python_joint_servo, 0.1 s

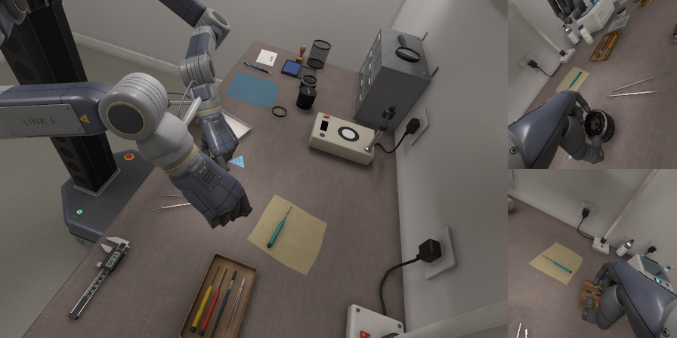R joints 59 78 -74 80 65 -66 31, 609 -342 162, 2 15 -99, 99 -17 0, 13, tips 17 28 106, 18 67 108, 7 44 74, -10 41 66, -22 39 59. L joints -4 63 -75 71 37 -63 39, 520 -155 39, 0 0 -100, -81 58 -1, 32, tips 15 -15 110, 15 -79 112, 6 -44 65, -10 -42 58, -21 -41 53. Torso joints 539. Camera 685 -605 596, -8 65 -75, 94 30 16
right.servo_j([1.033, 1.368, -1.295, 1.389, 1.136, -1.159, 0.540])
right.gripper.move(0.013)
right.move_thumb(0.017, 0.028, 0.106)
right.move_index(0.018, 0.067, 0.108)
right.move_middle(0.007, 0.044, 0.074)
right.move_ring(-0.010, 0.041, 0.066)
right.move_little(-0.022, 0.039, 0.059)
left.servo_j([-0.068, 1.091, -1.302, 1.231, 0.639, -1.104, 0.676])
left.gripper.move(0.032)
left.move_thumb(0.015, -0.015, 0.110)
left.move_index(0.015, -0.079, 0.112)
left.move_middle(0.006, -0.044, 0.065)
left.move_ring(-0.010, -0.042, 0.058)
left.move_little(-0.021, -0.041, 0.053)
torso.move(0.539)

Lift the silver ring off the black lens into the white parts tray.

right.move_thumb(0.017, 0.027, 0.106)
right.move_middle(0.007, 0.044, 0.073)
right.move_ring(-0.010, 0.041, 0.065)
right.move_little(-0.021, 0.040, 0.059)
left.servo_j([-0.071, 1.094, -1.300, 1.230, 0.641, -1.107, 0.677])
left.gripper.move(0.017)
left.move_thumb(0.015, -0.018, 0.111)
left.move_index(0.015, -0.076, 0.111)
left.move_ring(-0.010, -0.043, 0.058)
left.move_little(-0.022, -0.041, 0.053)
